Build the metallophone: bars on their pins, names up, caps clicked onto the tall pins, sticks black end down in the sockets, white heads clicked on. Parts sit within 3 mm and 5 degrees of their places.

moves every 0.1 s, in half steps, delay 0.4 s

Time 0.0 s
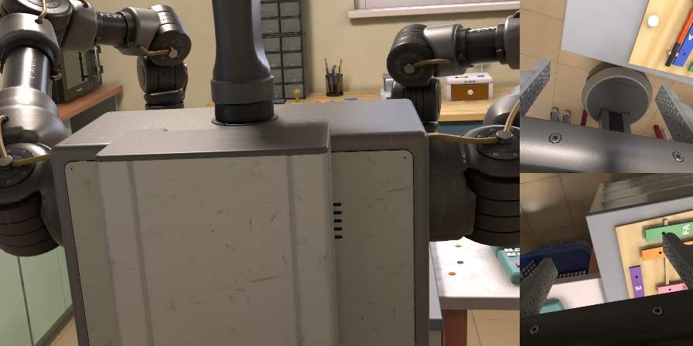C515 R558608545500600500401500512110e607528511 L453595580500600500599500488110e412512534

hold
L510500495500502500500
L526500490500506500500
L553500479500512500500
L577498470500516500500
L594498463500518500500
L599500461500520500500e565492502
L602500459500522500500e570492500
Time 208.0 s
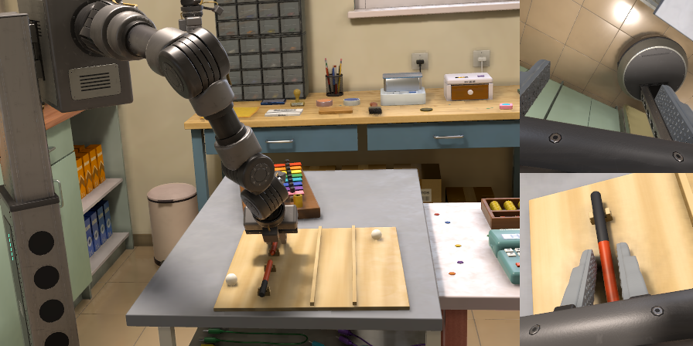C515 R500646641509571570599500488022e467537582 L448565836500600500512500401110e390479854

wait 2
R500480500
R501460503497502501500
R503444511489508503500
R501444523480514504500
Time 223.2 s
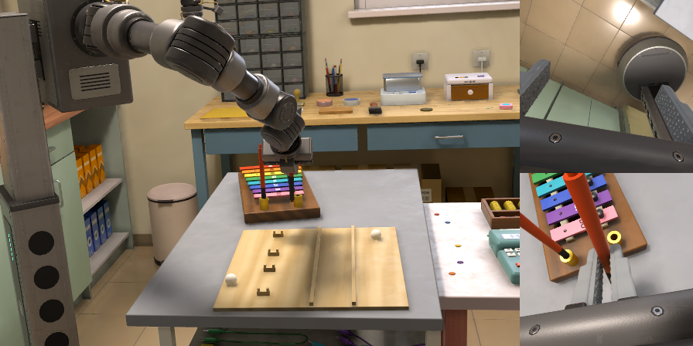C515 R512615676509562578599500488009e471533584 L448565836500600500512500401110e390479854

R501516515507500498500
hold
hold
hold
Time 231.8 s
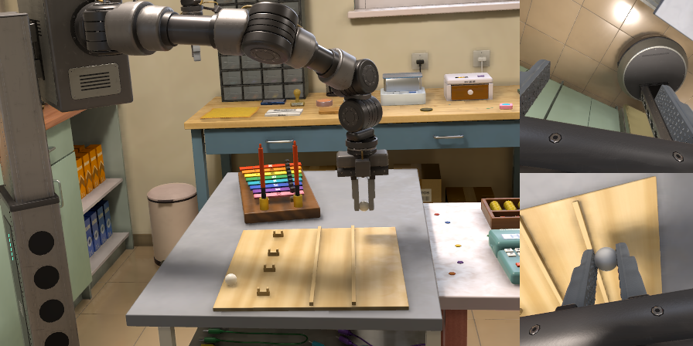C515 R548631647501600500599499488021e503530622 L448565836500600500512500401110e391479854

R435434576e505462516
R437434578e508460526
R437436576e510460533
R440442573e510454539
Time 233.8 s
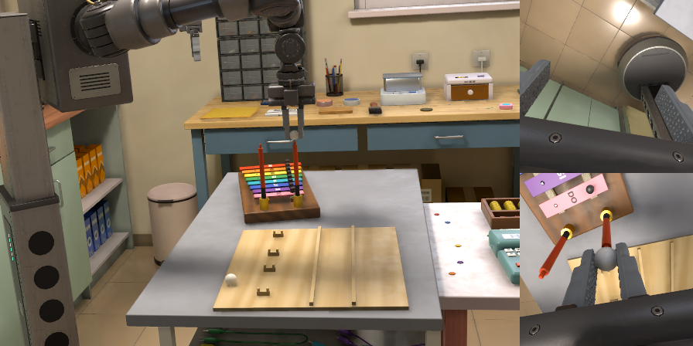C515 R515600688500600500599500488021e505508633 L448565836500600500512500401110e390479854

R501530498
R501534496
R502540494
R502540494
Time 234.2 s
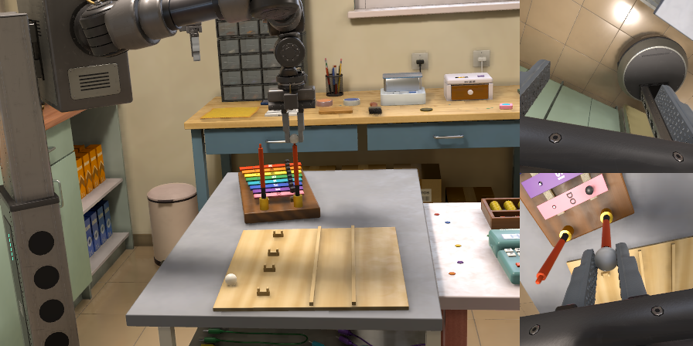C515 R515602689501600500599499488021e506510633 L447564836500600500512500401110e390479854

hold
hold
hold
hold
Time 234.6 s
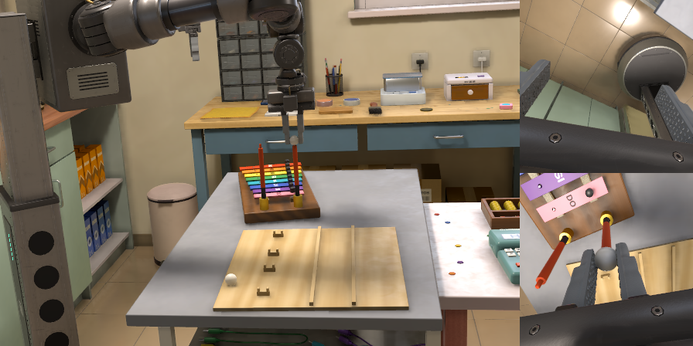C515 R515603689501600501599499488021e506511633 L446564836500600500512500401110e390479854

R501522492
R501512492
R502502494
R501492496
hold
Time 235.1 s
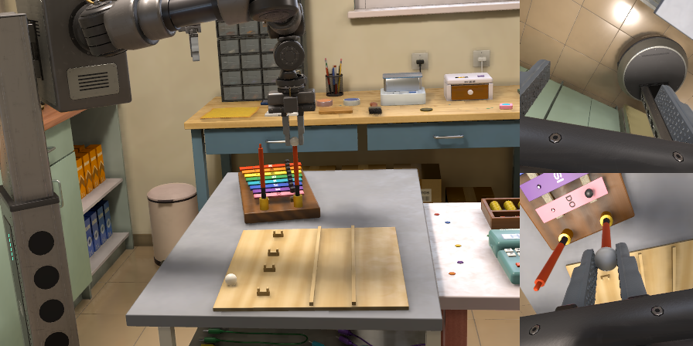C515 R515604689501600501599499488021e506511634 L447565836500600500512500401110e390479854

R498492499
hold
hold
hold
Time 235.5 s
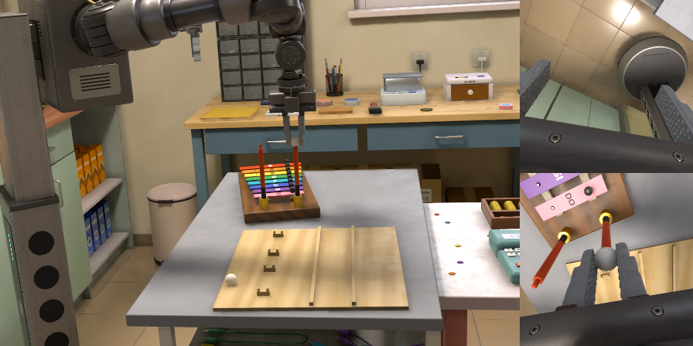C515 R515603688500600500599500488021e506511633 L448565836500600500512500401110e390479854

hold
R500504500
R497508501500500500513
hold
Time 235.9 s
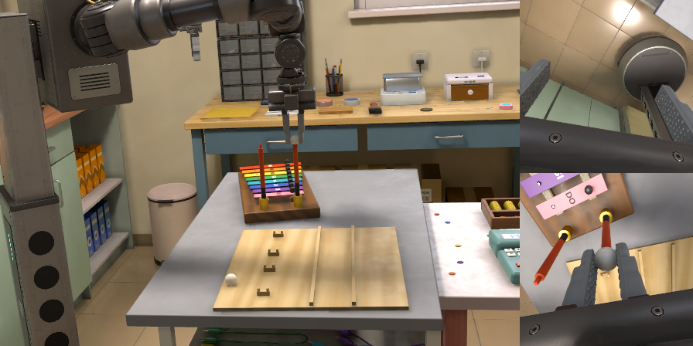C515 R515602688500600500599500488021e506510633 L448564836500600500512500401110e390479854

R500504500
hold
hold
hold
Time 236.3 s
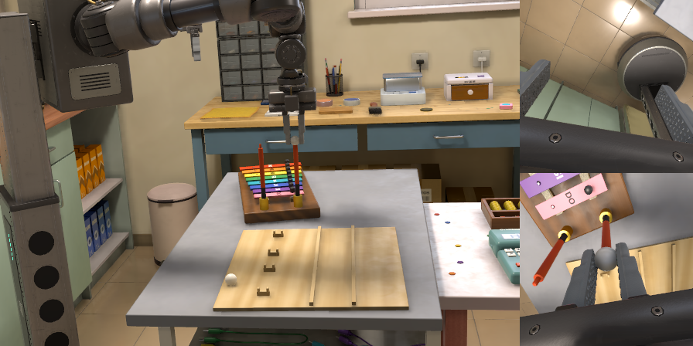C515 R515603688500600500599500488022e506511633 L448564836500600500512500401110e390479854

R498480499
R497462495
R490456474e483464474
R478466444500502500500e472460449
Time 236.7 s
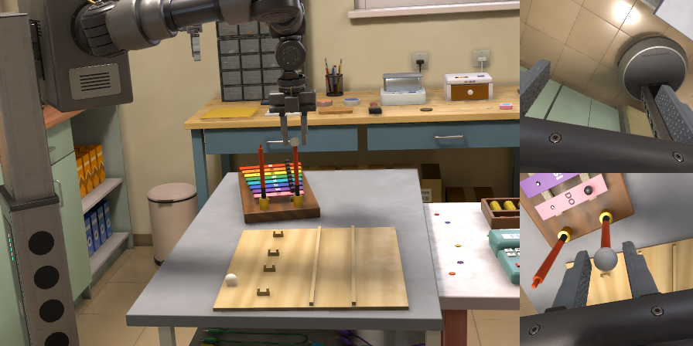C515 R515603688500600500599500488034e506511633 L448564836500600500512500401110e390479854

R466490417500504500500e465484421
R461514401500506500500e460514409
R459534394500506500500e454532401
R461540395500506500500
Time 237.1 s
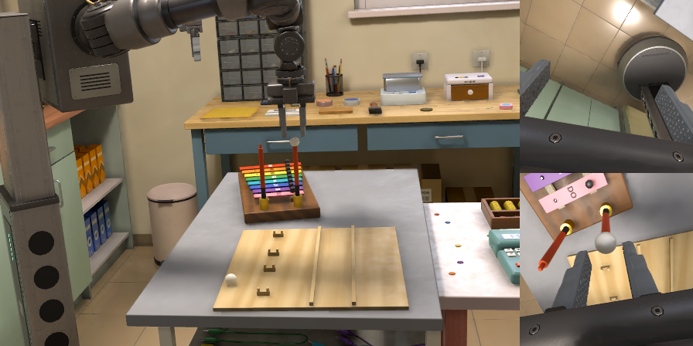C515 R513596683500600500599500488034e503505628 L448565836500600500512500401110e390479854

R459542398
R459542398498504499500
R458544398498506499500
R459544394499506502500
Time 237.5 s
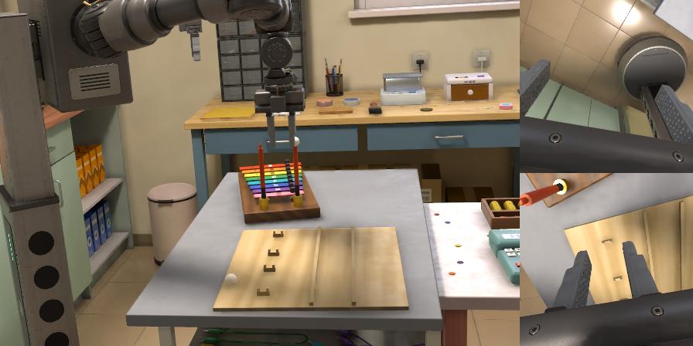C515 R506600666500600500599500484034e496508613 L448564836500600500512500401110e390479854

R458544396499506502500
R459544398
R458546398500504500500e393548429
R458544396500506500500e391530439
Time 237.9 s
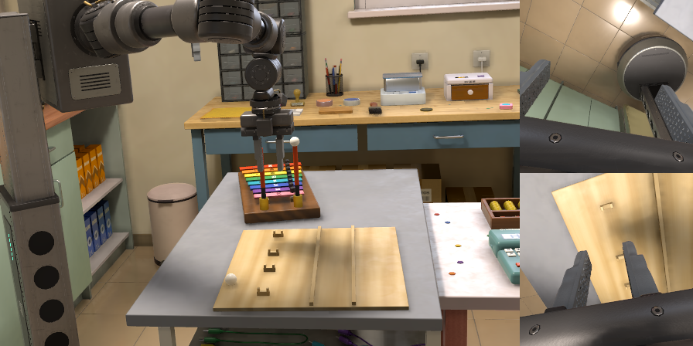C515 R498609646501600500598499481034e483518594 L448565836500600500512500401110e390479854

R458542396498506499500e398506450
R461542395498506499500e405494461
R463542400498506499500
R464544404
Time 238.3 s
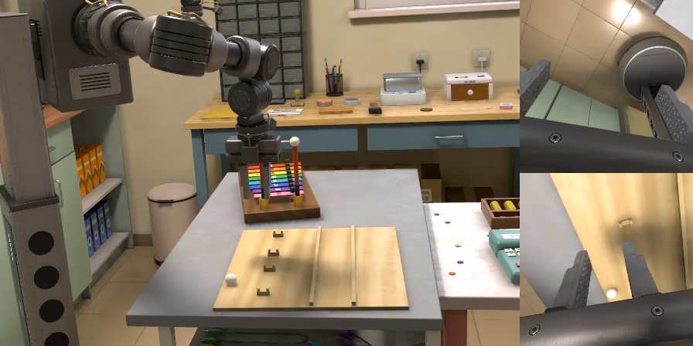C515 R488619623500600501597500477034e457530576 L448564836500600500512500401110e390479854

R463546412500504500500
R468546422500504500500
R477544442
R486540464e484510497
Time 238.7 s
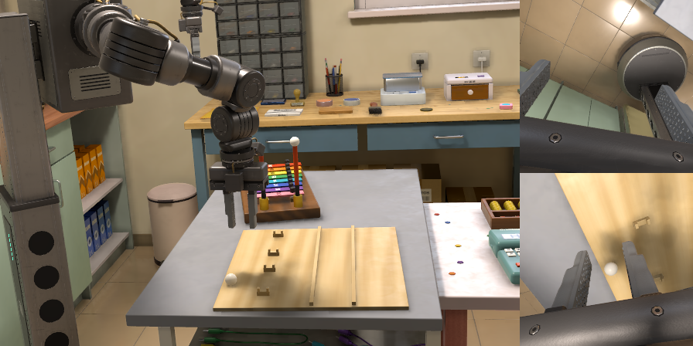C515 R481627603500600500596500473034e440529569 L448564836500600500512500401110e390479854

R493526483e496512501
Re496504499
hold
hold
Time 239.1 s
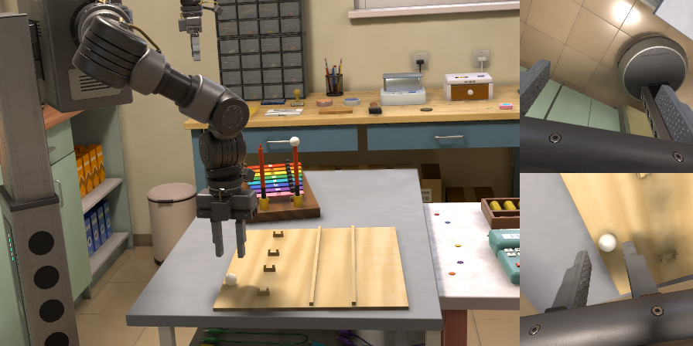C515 R476635591500600500596500472034e434529568 L447564836500600500512500401110e390479854

R502498501500502500500
R502500501
hold
hold
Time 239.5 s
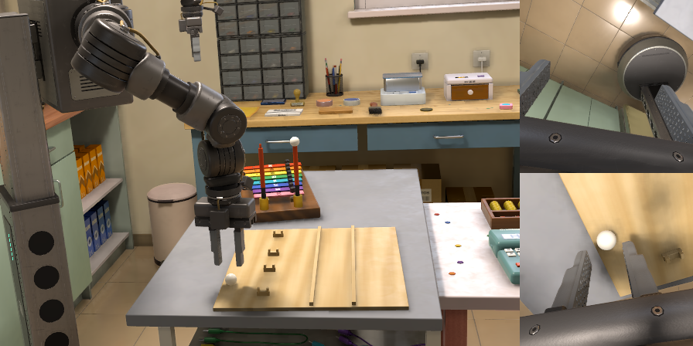C515 R475638590500600500596500472034e433530568 L448565836500600500512500401110e390480854

hold
R499514502
R499530502
R500538500
R500536500e535492507
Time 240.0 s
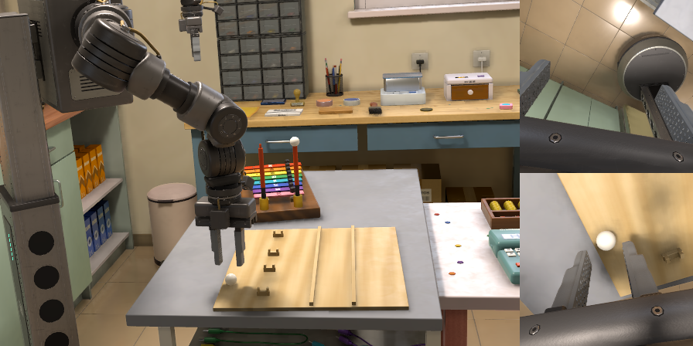C515 R475638590500600500596500471034e433530568 L448565836500600500512500401110e390479853

R498532499501500498500e535492509
R497528501e531492508
R500516500
R500506500
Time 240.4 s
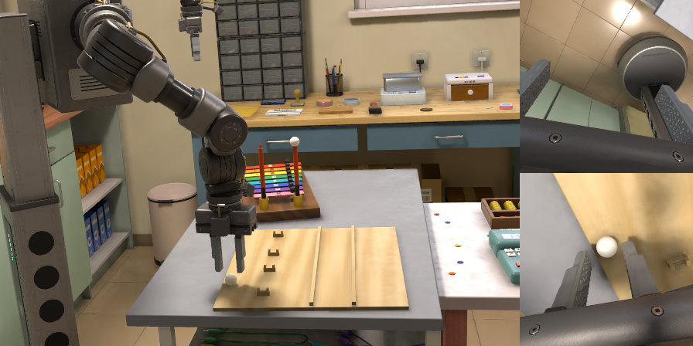C515 R475642590500600500596500471034e436531569 L448565836500600500512500401110e390479854

hold
R498500499500500500478
hold
hold
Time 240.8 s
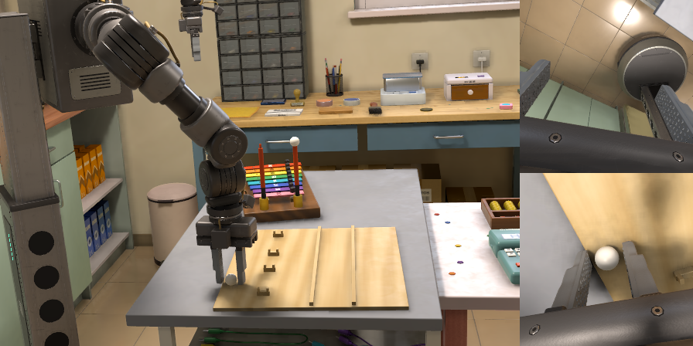C515 R475648590500600500596500471034e442529570 L448565836500600500512500401110e390479854

hold
hold
hold
R500480500
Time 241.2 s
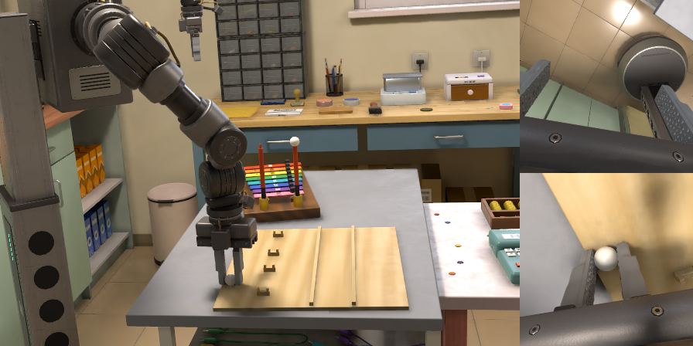C515 R475648590501600500596499471022e442529570 L448565836500600500512500401110e390479854

R503460505e485482495
R510440526
R519434552
R528434574
R533442586
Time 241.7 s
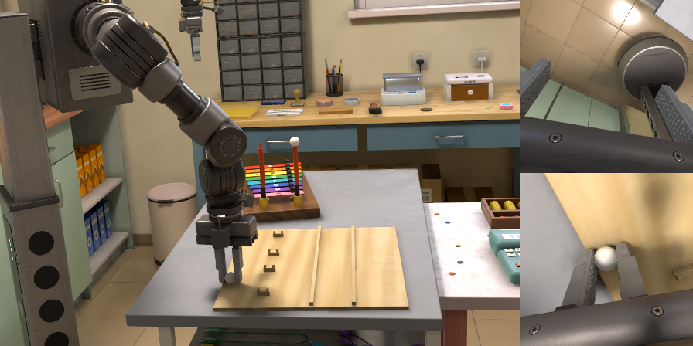C515 R475646590501600500596499471021e441529570 L448565836500600500512500401110e390479854

R537448594
R537452598
R539452601
R538454603
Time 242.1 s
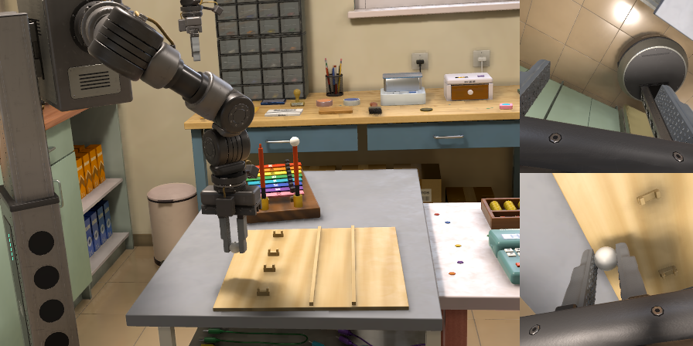C515 R480632603501600500596499471021e443526570 L447565836500600500512500401110e391479854

R534456602
R534456602
R532456601
R528456602
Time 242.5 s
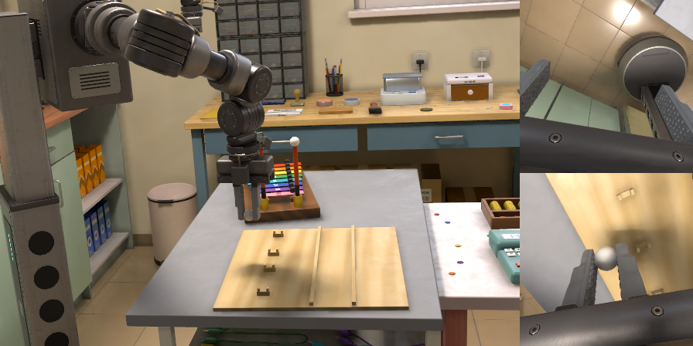C515 R487623620501600500596499471021e454527574 L448564836500600500512500401110e391479854

R523454604e590480578 Le498500499
R518454605e588460585 Le496500499
R514452606e583438594
R506454605e574426602
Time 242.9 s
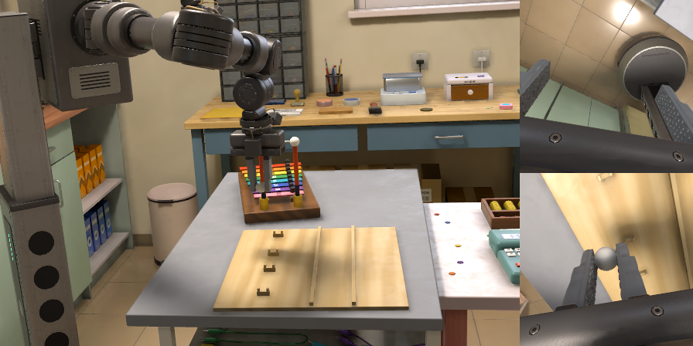C515 R494614640501600500596499471021e472527584 L448565836500600500512500401110e391479854

R496454602e561420604
R488456601e552430605
R482464593e541450602
R483474585
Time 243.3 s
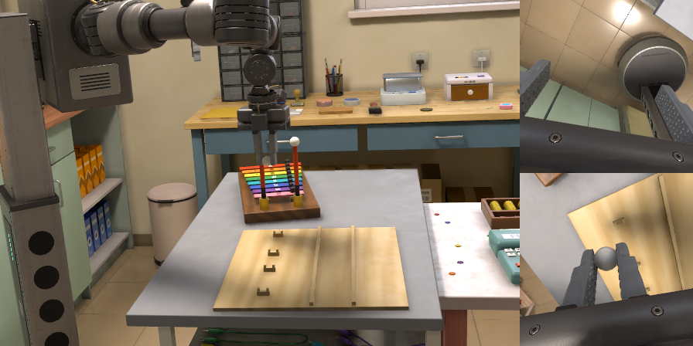C515 R497604663501600500596499471021e493517606 L448565836500600500512500401110e390479853

R486494563
R491510539
R496514518
hold
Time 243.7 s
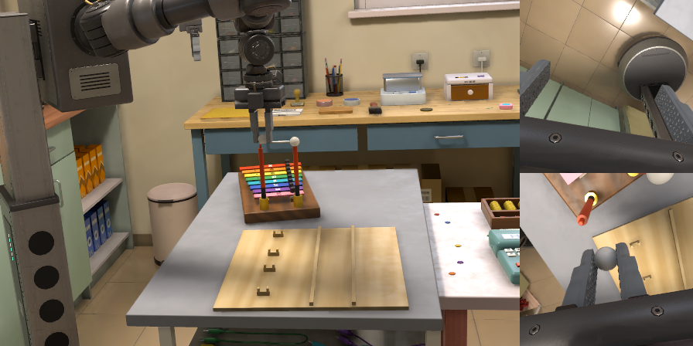C515 R495597682500600499596499471021e502505627 L448565836500600500512500401110e390479853

hold
R500500500501500498500
R500500500
hold
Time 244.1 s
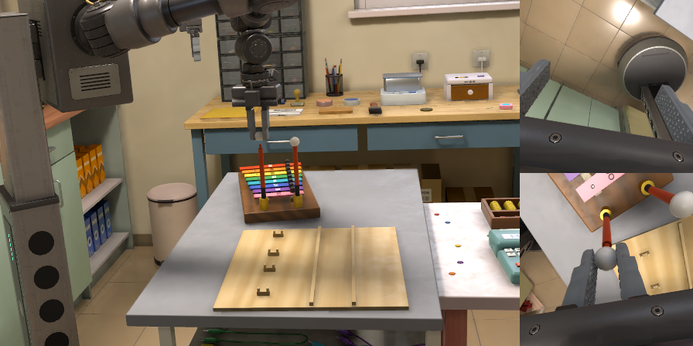C515 R494599687500600500596500471021e505506633 L448565836500600500512500401110e390479853

hold
R499502497
R499506497
R499512497
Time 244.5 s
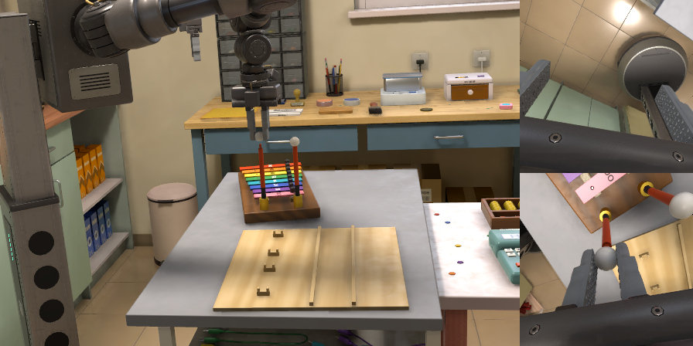C515 R494599687501600500596499471021e505506633 L448565836500600500512500401110e390479853

R500518500
R500520500
R500522500
R500524500
R501530498
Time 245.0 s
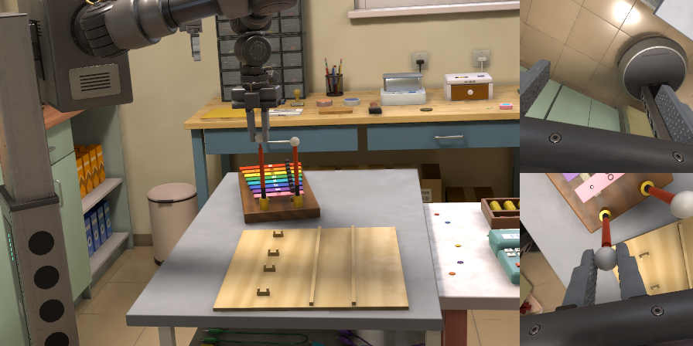C515 R494600687501600500596499471021e505507633 L448565836500600500512500401110e390479853

R501534496
R502538494
R502538494
hold
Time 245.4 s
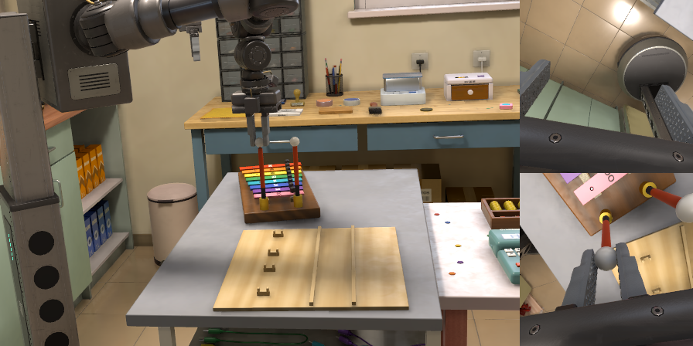C515 R493602687501600500596499471021e505509633 L447564836500600500512500401110e390479853

hold
R502522492
R502512492
R504502495
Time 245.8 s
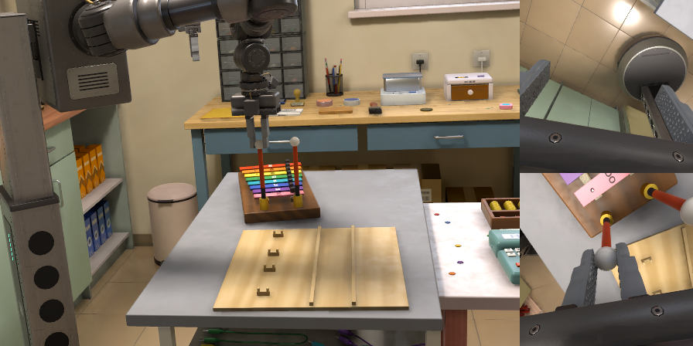C515 R493604688502600500596498471021e506510634 L447565836500600500512500401110e390479853

R501494496
R501492498
hold
hold
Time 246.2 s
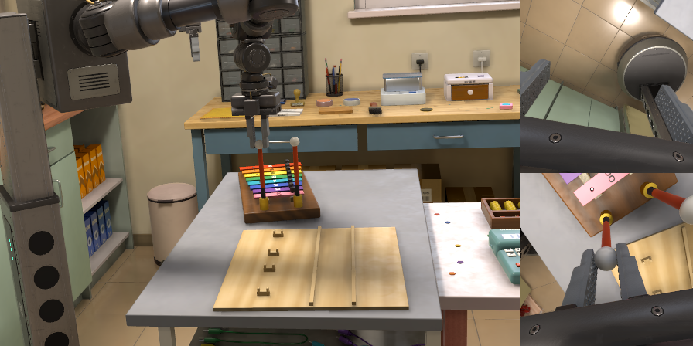C515 R494603687501600500596499471021e506510633 L447565836500600500512500401110e390479853

hold
hold
hold
hold
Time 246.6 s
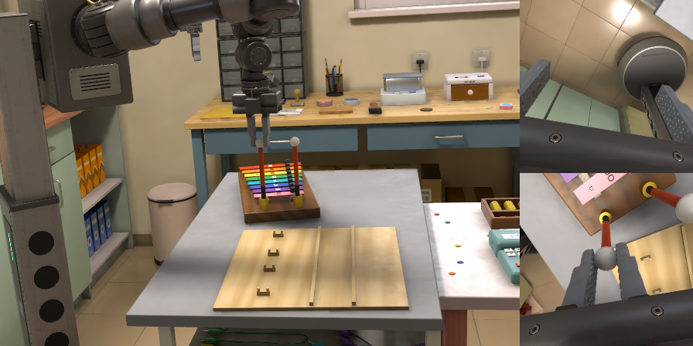C515 R494602687501600500596499471021e505510633 L448564836500600500512500401110e390479853

R498504499
R498508499500500500512
R500508500
hold
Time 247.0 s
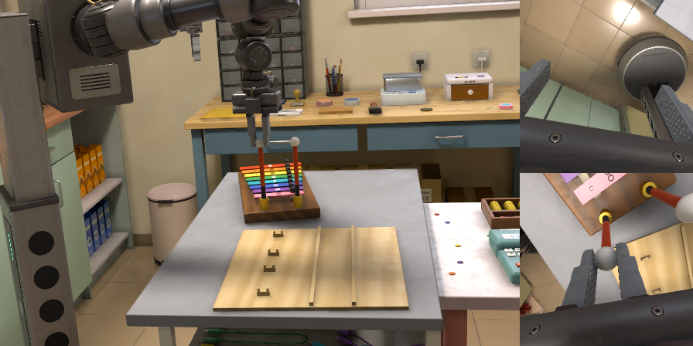C515 R494602687501600500596499471021e505510633 L448564836500600500512500401110e390479853

hold
hold
hold
R500484500e497478497
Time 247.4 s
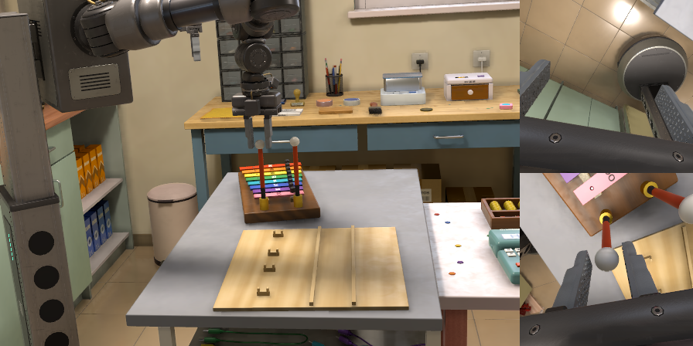C515 R494604687501600500596499471033e506510633 L448564836500600500512500401110e390479853

R500466500e493468496
R500446500
R498434499500500500540
R500418500500500500540e476428490
R498412499500500500540e471420491
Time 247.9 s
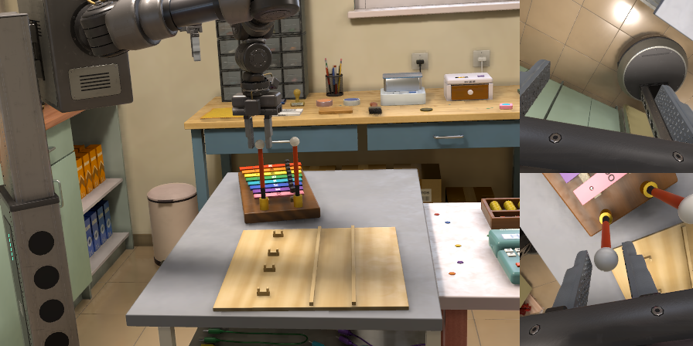C515 R494602687501600500596499471033e505507633 L448565836500600500512500401110e390479853

R498424499500500500540e473436493
R498444499499500502540
R500472500499500502540
R502490501500500500532
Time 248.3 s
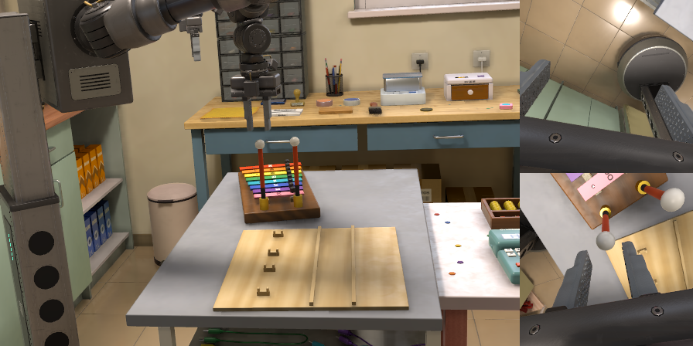C515 R494590687501600501596499471034e502499631 L448565836500600500512500401110e390479853

hold
hold
hold
hold
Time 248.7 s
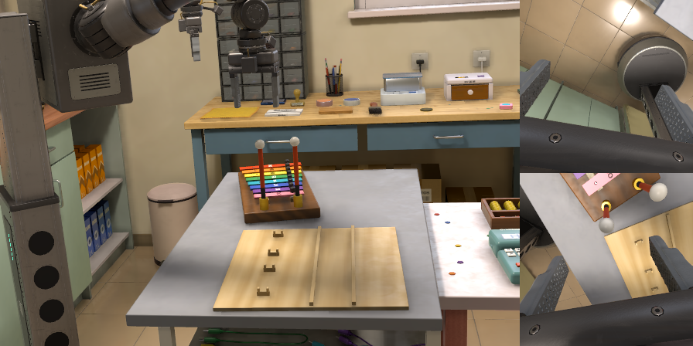C515 R493578687501600501596500471099e498490629 L447565836500600500512500401110e390479853

hold
hold
hold
hold
